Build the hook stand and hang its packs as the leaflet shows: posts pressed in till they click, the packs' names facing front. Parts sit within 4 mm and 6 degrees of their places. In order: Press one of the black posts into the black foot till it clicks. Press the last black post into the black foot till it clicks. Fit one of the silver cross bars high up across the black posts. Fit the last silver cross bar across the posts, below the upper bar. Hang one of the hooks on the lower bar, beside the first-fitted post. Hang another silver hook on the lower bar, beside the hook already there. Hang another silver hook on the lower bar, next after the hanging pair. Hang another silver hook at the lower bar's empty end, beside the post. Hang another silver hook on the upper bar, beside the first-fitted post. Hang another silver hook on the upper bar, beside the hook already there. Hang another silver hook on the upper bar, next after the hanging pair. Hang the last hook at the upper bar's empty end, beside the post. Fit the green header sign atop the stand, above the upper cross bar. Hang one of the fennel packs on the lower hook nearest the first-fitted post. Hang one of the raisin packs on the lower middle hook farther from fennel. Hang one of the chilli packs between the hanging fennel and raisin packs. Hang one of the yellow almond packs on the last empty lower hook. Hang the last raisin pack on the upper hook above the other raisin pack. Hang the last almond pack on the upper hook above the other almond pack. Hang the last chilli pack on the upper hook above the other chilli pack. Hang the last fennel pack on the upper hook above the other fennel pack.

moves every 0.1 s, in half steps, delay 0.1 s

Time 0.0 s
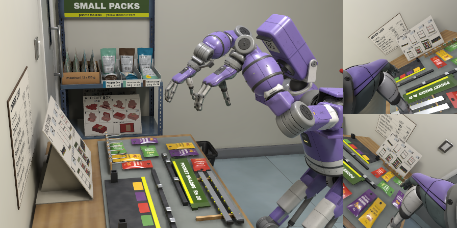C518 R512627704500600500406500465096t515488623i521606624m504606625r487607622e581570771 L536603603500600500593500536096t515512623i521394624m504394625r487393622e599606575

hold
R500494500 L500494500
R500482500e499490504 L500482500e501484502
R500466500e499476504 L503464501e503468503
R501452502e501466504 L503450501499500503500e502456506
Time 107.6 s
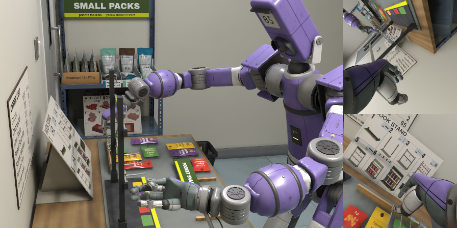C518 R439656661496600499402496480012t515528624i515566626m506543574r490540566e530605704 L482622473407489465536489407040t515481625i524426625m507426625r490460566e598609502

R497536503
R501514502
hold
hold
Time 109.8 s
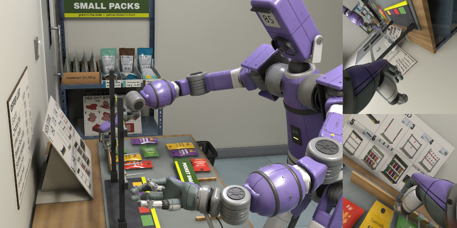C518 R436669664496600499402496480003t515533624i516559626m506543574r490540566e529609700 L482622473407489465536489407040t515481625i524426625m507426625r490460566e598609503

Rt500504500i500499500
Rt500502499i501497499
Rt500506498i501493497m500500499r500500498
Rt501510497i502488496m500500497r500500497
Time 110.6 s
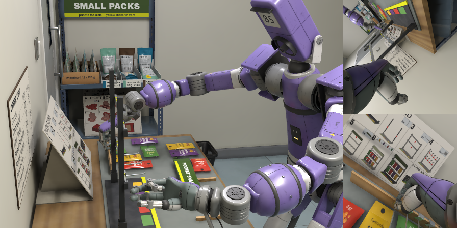C518 R436669664496600499402496480000t516536624i517557626m506544571r490540563e529609700 L482622473407489465536489407040t515481625i524426625m507426625r490460566e598609503

Rm500500497r500500497
hold
Rm500500497r500501497
hold
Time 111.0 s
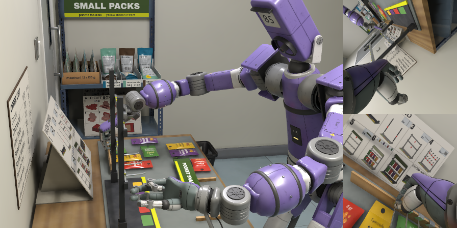C518 R436669664496600499402496480000t516536624i517557626m507544567r490541559e529609700 L482622473407489465536489407040t515481625i524426625m507426625r490460566e598609503

Rm500500497r500501498
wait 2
Rm500501498r500501499
R500486500
R503464501
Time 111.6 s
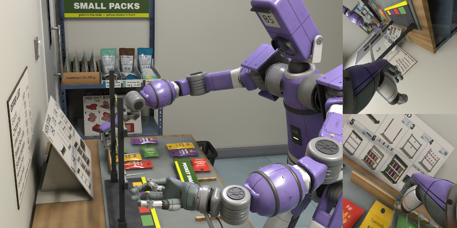C518 R436669664496600499402496480000t516536624i517557626m507544563r490542556e529609700 L482622473407489465536489407040t515481625i524426625m507426625r490460566e598609503

R509444490499500503500
R521434471498500505500
R537436444499500509500
R554440419498500513500
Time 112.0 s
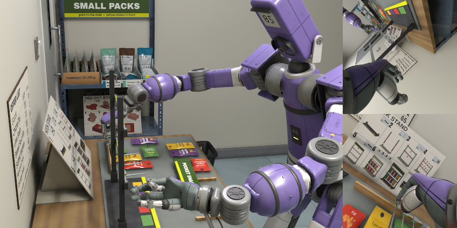C518 R439658660493600498402493480000t515536624i517557626m507545562r490542556e530606703 L482622473407489465536489407040t515481625i524426625m507426625r490460566e598609503

R563446403497500516500
R562450401495500517500
R562450401495500517500e490500489
R564448399495500517500
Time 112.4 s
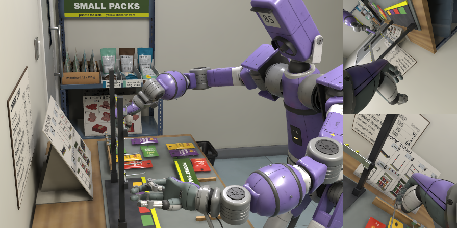C518 R451646640481598496404481481000t515536624i517557626m507545562r490542556e532604706 L482622473407489465536489407040t515481625i524426625m507426625r490460566e598609503

R564448399495500517500
R564448401495498517500t502510497r499501500
R564450399497498516500
R563450397498500518500e463520426
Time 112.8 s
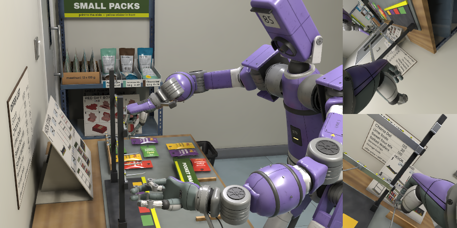C518 R464635618468595493407468481000t516536624i517557626m507545562r490543556e528607699 L482622473407489465536489407040t515481625i524426625m507426625r490460566e598609502

R532460406497500516500
R478480421498500511500
R443500442
R435508466499500503500
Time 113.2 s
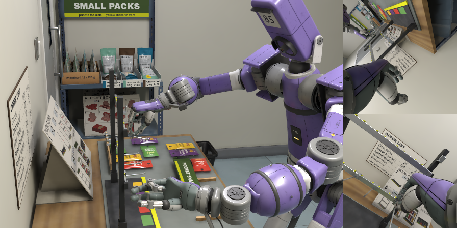C518 R466628600459591492411458482000t516536624i517556626m507545562r489543556e520611684 L482622473407489465536489407040t515481625i524426625m507426625r490460566e598609503

R452508485
R476506498
hold
hold
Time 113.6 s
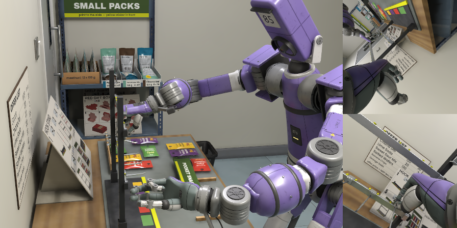C518 R458630597459591492411458482000t516536624i517556626m507545562r489543556e518612677 L482622473407489465536489407040t515481625i524426625m507426625r490460566e598609503

R500500500
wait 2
R500502500
R500508500
R499512498
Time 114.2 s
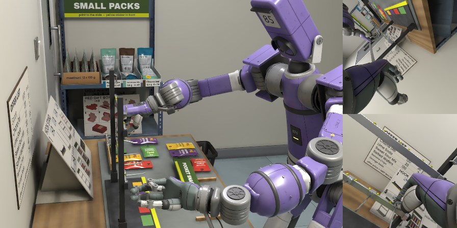C518 R458630597459591491411458482000t516536624i517556626m507545562r489543556e519612678 L482622473407489465536489407040t515481625i524426625m507426625r490460566e598609503

R497510499
R497506499
R497504499
R495502498501500497500
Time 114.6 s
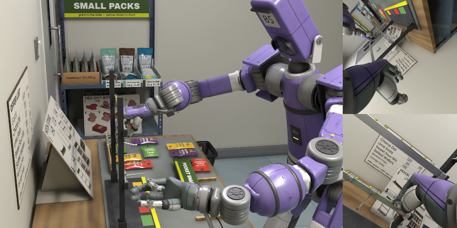C518 R457632596459591492411458482000t516536624i517556626m507545562r489543556e519613677 L482622473407489465536489407040t515481625i524426625m507426625r490460566e598609503

R489500498503500486500e492484490
R484498497506500475500e486474479
R486498497507500466500
R487502498508500463500
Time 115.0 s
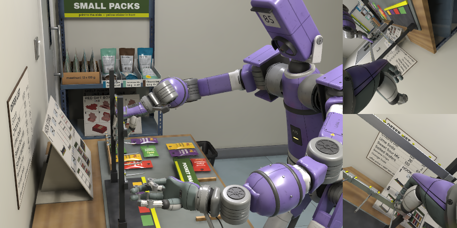C518 R455632596470595494407470481000t516535624i517556626m507545562r489543556e517610675 L482622473407489465536489407040t515481625i524426625m507426625r490460566e598608503

R490506497507500466500
R493508498505500473500
R495508498504500482500t502511496
R497510499502500489500
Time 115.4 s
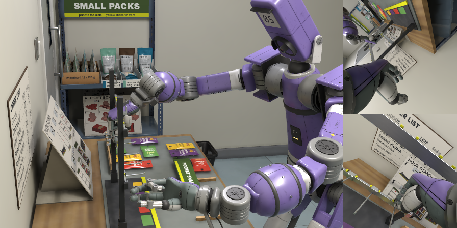C518 R454634596493600498402493481000t516535624i517556626m507545562r489543556e515607668 L482622473407489465536489407040t515481625i524426625m507426625r490460566e598609503

R500512500
R501510502
R501506502500500500500
hold
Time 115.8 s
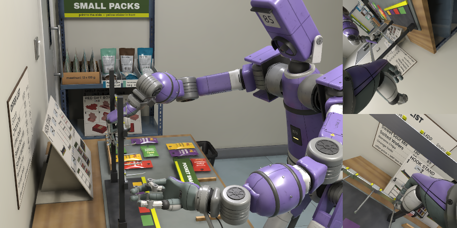C518 R454636596496600499402496480000t517536624i517556626m507545562r489543556e515607667 L482622473407489465536489407040t515481625i524426625m507426625r490460566e598609503

hold
hold
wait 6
R498500501
R499500503
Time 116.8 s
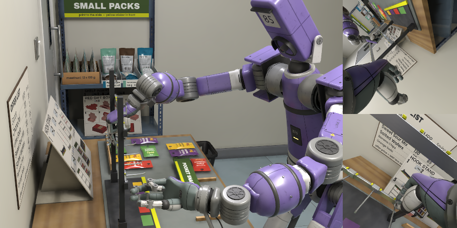C518 R454636596496600499402496480000t517536624i517556626m507545562r489543556e515607667 L482622473407489465536489407040t515481625i524426625m507426625r490460566e598609503

hold
hold
hold
Rt500505498i500494498
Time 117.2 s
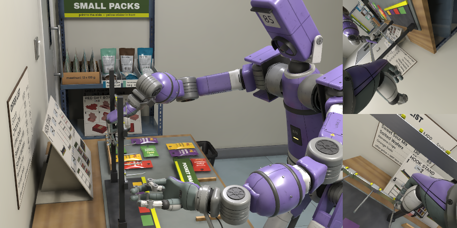C518 R454636596496600499402496480000t517536624i517556626m507545562r489543556e515607667 L482622473407489465536489407040t515481625i524426625m507426625r490460566e598609503

Rt499500500i500499500
Rt500499500i500501500
Rt500499500i500502500
Rt501498500i500502500
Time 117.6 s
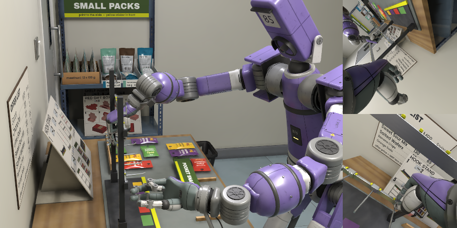C518 R454636596496600499402496480002t516534624i517557626m507545562r489543556e515607667 L482622473407489465536489407040t515481625i524426625m507426625r490460566e598609503

Rt501498500i500503500
Rt500494500i499507500m500499504r500498504
Rt499496500r501497506
Rm500499508r501497507
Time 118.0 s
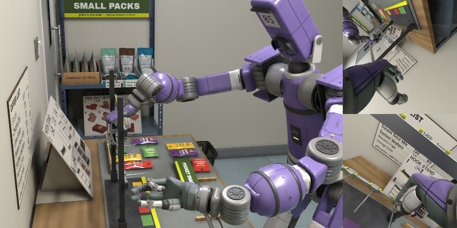C518 R454636596496600499402496480007t517531624i516561626m507544563r489543557e515607667 L482622473407489465536489407040t515481625i524426625m507426625r490460566e598609503

Rt499499500m500500504r500499505
Rm500500503r500500504
Rm500500502
R500494500498500507500
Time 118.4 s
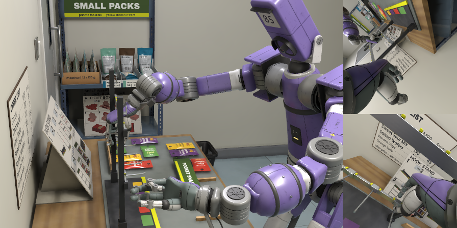C518 R454636596496600499402496480011t516528624i516566626m507544570r490540564e515607667 L482622473407489465536489407040t515481625i524426625m507426625r490460566e598609503

R503482501497500520500m500500502r500500501
R518474504494500530500m499500502
R546476509493500534500m499500502
R559488530495498534500m500500502e521510571
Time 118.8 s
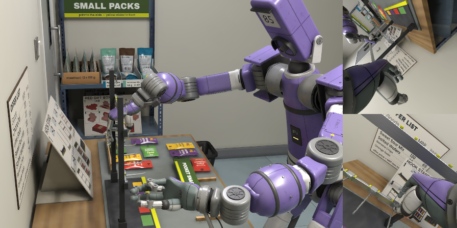C518 R455632596484599497403483481011t516528624i516566626m507543572r490540566e516608671 L482622473407489465536489407040t515481625i524426625m507426625r490460566e598609503

R556508561499496528500
R532526588505494520500
R497540603511494507500
R471544608513494500500
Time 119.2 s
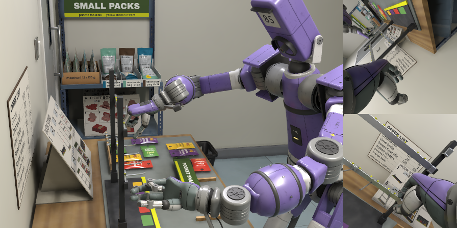C518 R465633607464593495409464478011t516528624i516566626m507543574r490540566e522610688 L482622473407489465536489407040t515481625i524426625m507426625r490460566e598609503

R459544610513494495500
R456540609510496492500
R454538610507498489500e534466554
R450536609503500486500e528468543
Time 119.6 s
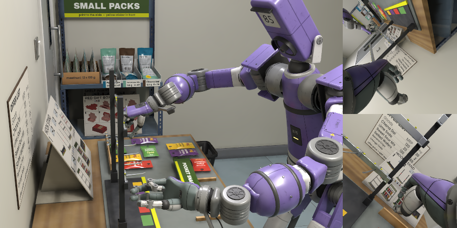C518 R458642631466594502410468472011t516528624i516566626m507543574r490540566e531605704 L482622473407489465536489407040t515481625i524426625m507426625r490460566e598609503

R445532609501502485500e522476531
R441528608500506481500e512486515
R437526608496508478500e498492501
R436528599494508477500
